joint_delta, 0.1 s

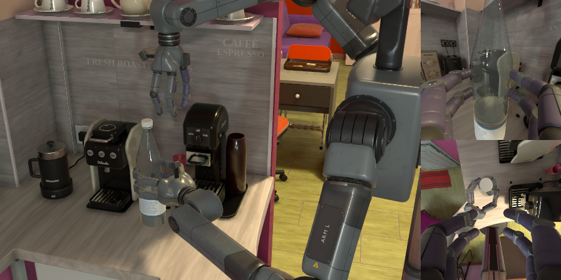R joints 137 8 -119 84 140 -80 145, 609 67 444, 0 0 -100, 8 -100 0, 51, tips 22 -35 176, 22 35 176, -22 35 176, -22 -35 176. L joints -3 36 -17 111 -141 5 -96, 681 86 223, 90 -44 -1, -44 -90 0, 70, tips 22 45 175, 22 -45 176, -22 -45 176, -22 45 175. Torso joints 798. Camera -86 1278 952, 39 -83 -40, -90 -43 -1

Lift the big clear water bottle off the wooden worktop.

R500500500501499501500499t500500500i500500500m500500500r500500500 L436481528550487501483485t500482497i500529493m500530493r500472494
